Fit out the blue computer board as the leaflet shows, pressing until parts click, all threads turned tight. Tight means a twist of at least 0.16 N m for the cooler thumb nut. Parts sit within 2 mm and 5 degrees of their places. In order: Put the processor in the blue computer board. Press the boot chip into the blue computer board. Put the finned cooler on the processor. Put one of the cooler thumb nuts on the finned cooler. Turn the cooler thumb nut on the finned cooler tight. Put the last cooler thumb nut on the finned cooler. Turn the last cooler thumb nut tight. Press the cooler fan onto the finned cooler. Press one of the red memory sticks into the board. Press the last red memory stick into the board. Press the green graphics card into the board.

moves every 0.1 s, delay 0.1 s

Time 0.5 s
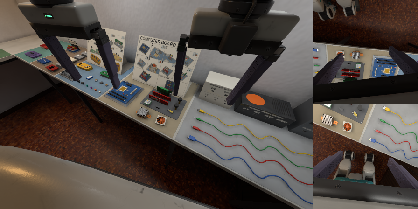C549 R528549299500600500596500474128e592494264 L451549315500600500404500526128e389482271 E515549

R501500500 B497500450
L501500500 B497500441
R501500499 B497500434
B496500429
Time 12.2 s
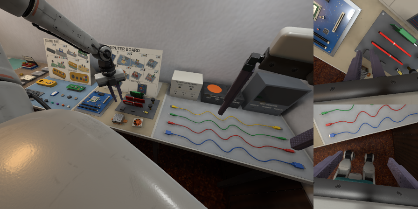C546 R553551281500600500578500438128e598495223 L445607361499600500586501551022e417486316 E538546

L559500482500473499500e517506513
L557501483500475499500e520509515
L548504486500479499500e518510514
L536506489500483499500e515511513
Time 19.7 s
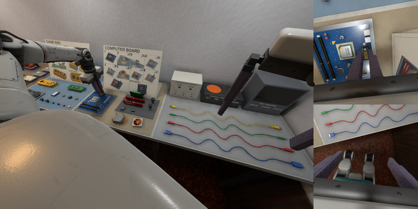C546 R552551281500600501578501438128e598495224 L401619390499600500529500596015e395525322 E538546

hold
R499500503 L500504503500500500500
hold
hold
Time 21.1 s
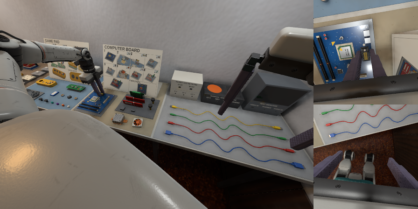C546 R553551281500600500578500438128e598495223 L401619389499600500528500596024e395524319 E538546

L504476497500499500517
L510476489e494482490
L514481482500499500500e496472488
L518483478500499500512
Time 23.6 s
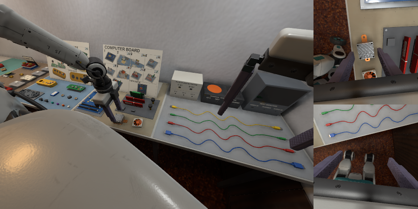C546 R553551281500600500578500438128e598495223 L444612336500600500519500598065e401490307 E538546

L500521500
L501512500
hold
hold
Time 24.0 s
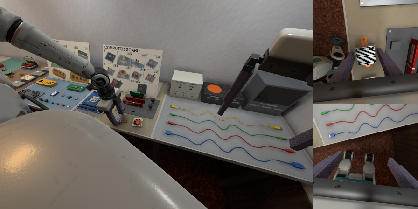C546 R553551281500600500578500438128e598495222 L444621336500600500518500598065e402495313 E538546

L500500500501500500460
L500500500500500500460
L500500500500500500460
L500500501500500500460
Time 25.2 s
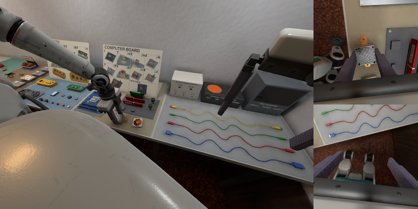C546 R553551281500600500578500438128e598495222 L444621336500600500518500598049e402495313 E538546

L496472504500501500500
L484468512500502500500
L472472522500502500500
L464482529500502500500
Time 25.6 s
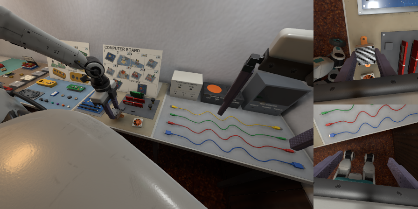C546 R553551281500600500578500438128e598495223 L439610340500600500519500598049e400490306 E538546

L460493532500503501500
L458499534500503501500
L458499534
L458499534501502501500
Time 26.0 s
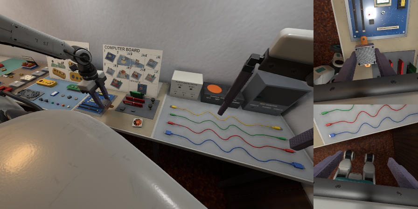C546 R553551281500600500578500438128e598495222 L422607354501600499523501597049e393494301 E538546

L458500534501503501500
L458501534501503501500
L459501533501503501500
L465504528
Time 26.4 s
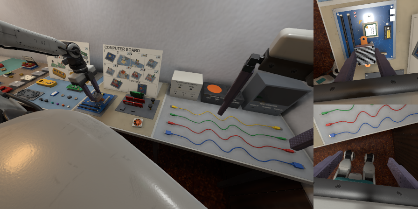C546 R553551281500600500578500438128e598495222 L404607369500600500527500596049e390502304 E538546

L473507522500501501500
L484507513
L494506505
L500503501
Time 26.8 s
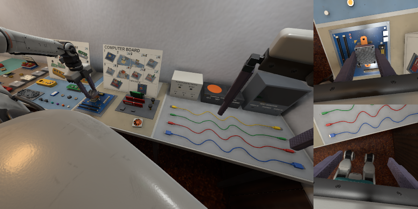C546 R553551281500600500578500438128e598495222 L394610377500600499528501596049e389511309 E538546

hold
hold
hold
L500503499
L500507499
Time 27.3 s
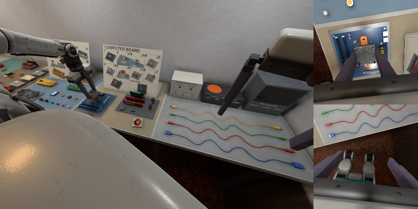C546 R553551281500600500578500438128e598495222 L394610377500600500528500596049e389512309 E538546

L500509499
L500508500
L500508500
L500507500
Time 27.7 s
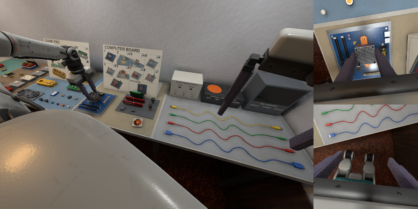C546 R553551281500600500578500438128e598495222 L394614377500600500528500596049e389513310 E538546

L500504500
L500501500
hold
hold
L500501500500500500510
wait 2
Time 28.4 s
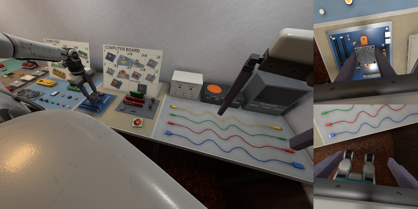C546 R553551281500600500578500438128e598495223 L394615377500600500528500596049e389514310 E538546

hold
hold
hold
L500486500
L503474499500500500495
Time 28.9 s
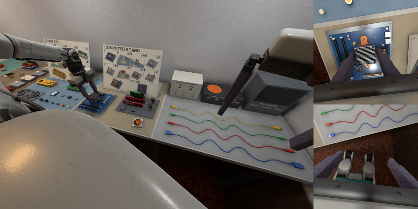C546 R553551281500600500578500438128e598495223 L394616377500600500528500596059e389514310 E538546

L518472496e501483492
L536479492500500500490
L545488490
L549495489500500500491
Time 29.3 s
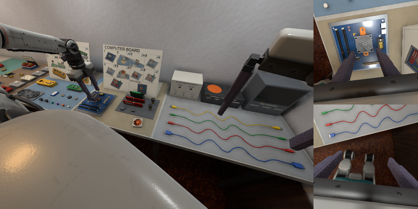C546 R553551281500600500578500438128e598495223 L402605375500600500528500596053e389507307 E538546

L550498489
L550499489500500499495
L550500489
L551501489
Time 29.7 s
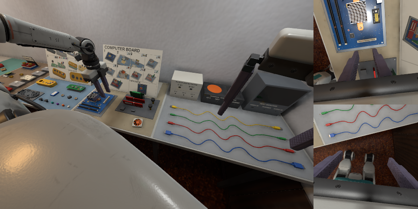C546 R553551281500600500578500438128e598495223 L424604370499600501528500596039e393504309 E538546

L551500488
L550500489
L550500489
L550500489500501499497
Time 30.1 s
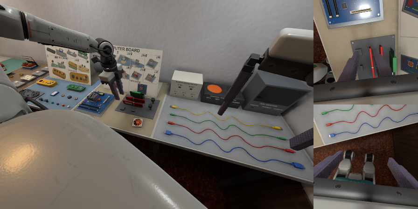C546 R553551281500600500578500438128e598495223 L446604365499600501528500596039e400503316 E538546

L550499490
L550500490
L551501489
L550502490
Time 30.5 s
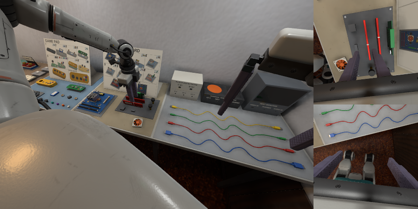C546 R553551281500600500578500438128e598495223 L468604360499600501529500596036e415498323 E538546

L542504491
L532506493
L519507497
L507506500
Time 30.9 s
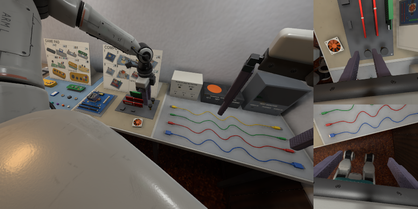C546 R553551281500600500578500438128e598495223 L486606355499600501529500596036e431495327 E538546

L501503501
L500501500
L500500500
hold
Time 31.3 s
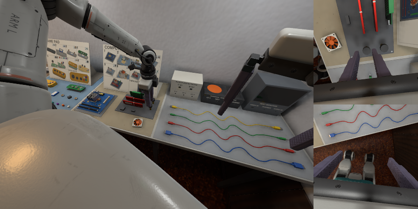C546 R553551281500600500578500438128e598495223 L488608355500600501529500596036e433496328 E538546

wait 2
L500508501499500500500
L500515502
L500516502
L501513501
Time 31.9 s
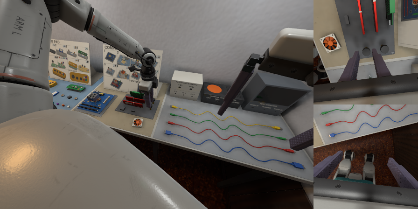C546 R553551281500600500578500438128e598495223 L488611356500600499529501596036e435498329 E538546

L500508500
hold
hold
L500500500500499500464
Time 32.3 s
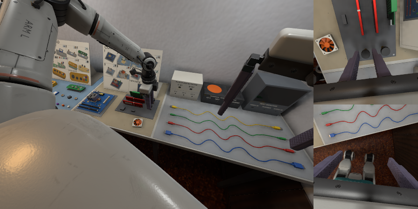C546 R553551281500600500578500438128e598495222 L488614356500600500529500596036e436499331 E538546

hold
hold
hold
hold
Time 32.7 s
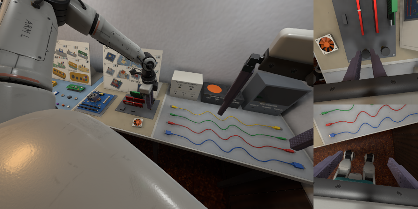C546 R553551281500600500578500438128e598495223 L488614356500600500528500596023e436499331 E538546

hold
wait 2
L499486500
L498472500500499500500e485491492
L491459502500495500500
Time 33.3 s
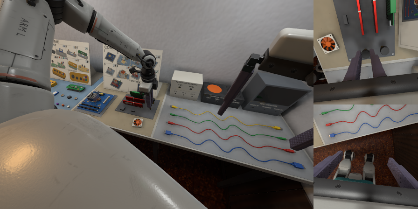C546 R553551281500600500578500438128e598495222 L488610356500600500528500596023e435498330 E538546

L482454504500489500500
L469458507500484500500
L456468510499481500500
L447481512499480501500
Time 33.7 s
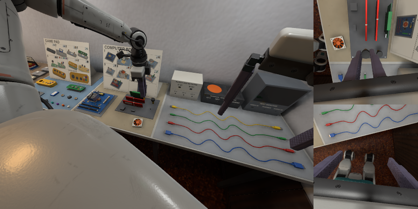C546 R553551281500600500578500438128e598495223 L478592359501600500510500600023e422492323 E538546

L443491513500479501500
L442497513500479501500
L441500513500480501500
L440501514500480502500
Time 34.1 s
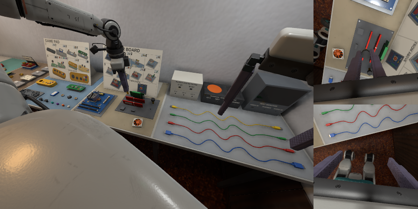C546 R553551281500600500578500438128e598495223 L453588364502600500479501598023e405494314 E538546

L441501514500479502500
L440500514500479501500
L440500514500480501500
L440501514500480501500
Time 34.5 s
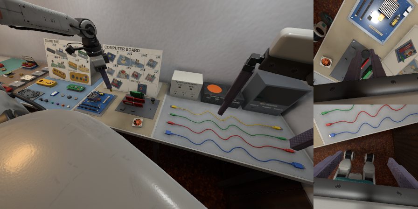C546 R553551281500600500578500438128e598495222 L428588370502600500450501587023e396497307 E538546

L440501514500479502500e492506495
L441503513500479502500
L442507513500480501500
L446517512500480501500
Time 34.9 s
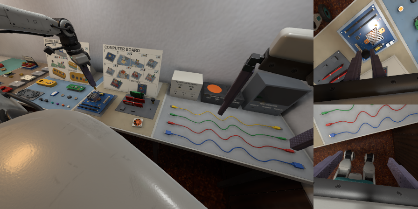C546 R553551281500600500578500438128e598495222 L402589376501600500426501567023e392500305 E538546

L453526511500481501500
L468531508500486501500
L483530504501491501500
L494522502501495502500
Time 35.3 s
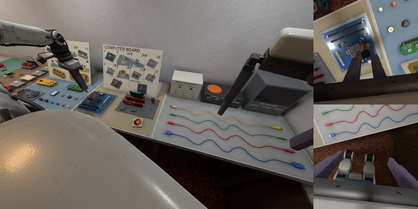C546 R553551281500600500578500438128e598495222 L385601380501600499412502547023e390509309 E538546

L499512501
hold
L500501500
hold
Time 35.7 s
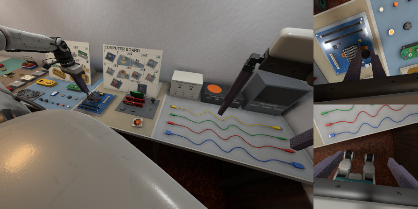C546 R553551281500600500578500438128e598495222 L384605380500600500410500545023e390511310 E538546

hold
L500503499
L500506498
L500508498
L500507499
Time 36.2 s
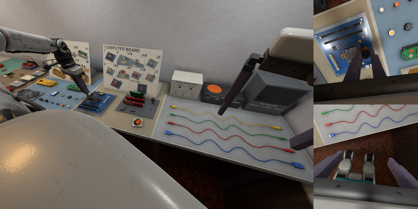C546 R553551281500600500578500438128e598495222 L384607380500600500410500545023e390512310 E538546

L500504500
L500501500
hold
hold
L500501500500525500500
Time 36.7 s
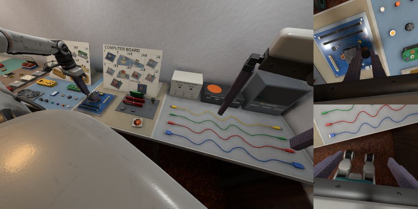C546 R553551281500600500578500438128e598495223 L384608380500600500410500545023e389512310 E538546

L500501500500550500500
L500501500500558500500
L500501500500558500500
L500501500500559500500
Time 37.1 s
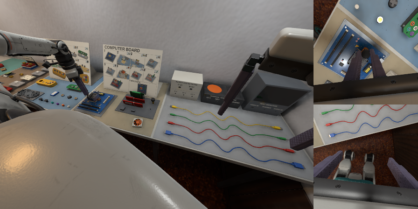C546 R553551281500600500579500438128e598495223 L384608380500600500460500591023e388514309 E538546

L500501499500559500500
L500501499500559500500
L500501499500559500500
L500501499500559500500
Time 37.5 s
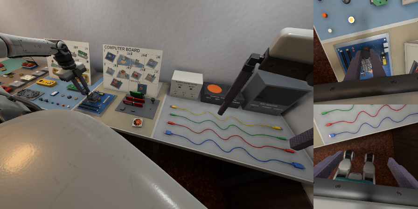C546 R553551281500600500578500438128e598495222 L384608380500600500546500589023e387517308 E538546

L500501499500559500500
L500501499500559500500
L500501499500559500500
L500501499500558500500
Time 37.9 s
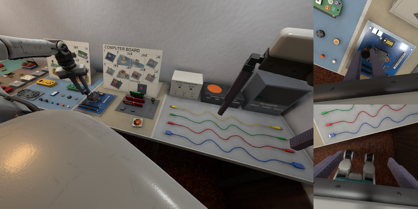C546 R553551281500600500578500438128e598495222 L384608380500600500598500521023e386518308 E538546

L500501499500558500500
L500500499500559500500
L500500499500559500500
L500500499500559500500
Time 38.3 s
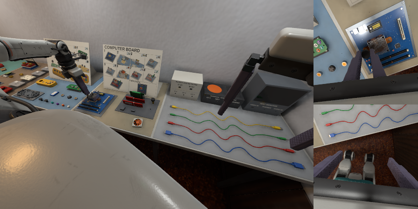C546 R553551281500600500578500438128e598495222 L385608380500600500578500438023e385520307 E538546

L500500499500559500500
L499500499500559500500
L499500499500559500500
L499500499500559500500
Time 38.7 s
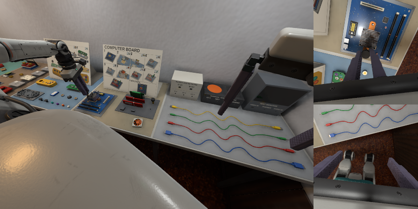C546 R553551281500600500578500438128e598495222 L385609380500600500501500400023e385521307 E538546

L500500499500558500500
L500500500500558500500
L500500500500555500510
L499500500500536500509
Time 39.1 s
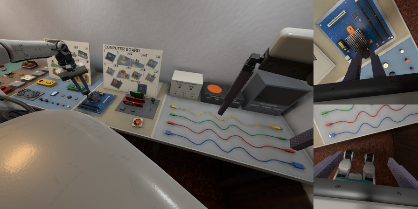C546 R553551281500600500578500438128e598495222 L385609380500600500424500435023e384522307 E538546

L500500500500516500500
L500500500
hold
hold
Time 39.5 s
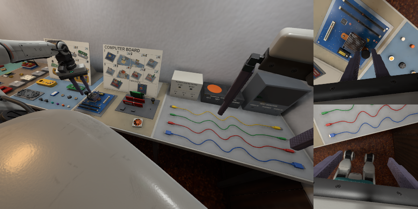C546 R553551281500600500578500438128e598495223 L384609380500600500411500455032e384522307 E538546

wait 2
L500500500500476500500e499502499
L500500500500452500500
L500500500500443500500
L500500500500442500500
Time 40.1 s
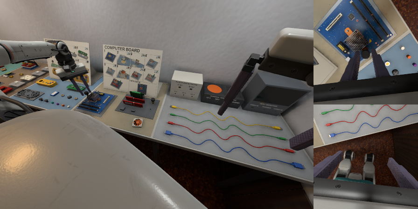C546 R553551281500600500579500438128e598495223 L385609380500600500432500427032e384523307 E538546

L500500501500441500500
L500500500500441500500
L500500500500442500500
L500500500500442500500
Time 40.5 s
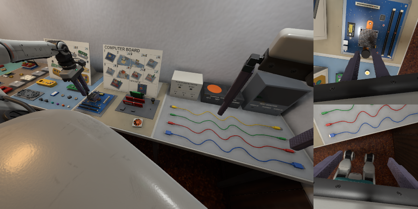C546 R553551281500600500578500438128e598495222 L384609380500600500513500401032e384522307 E538546

L500500500500442500500
L500500500500442500500
L500500500500442500500e500499499
L500500500500442500500
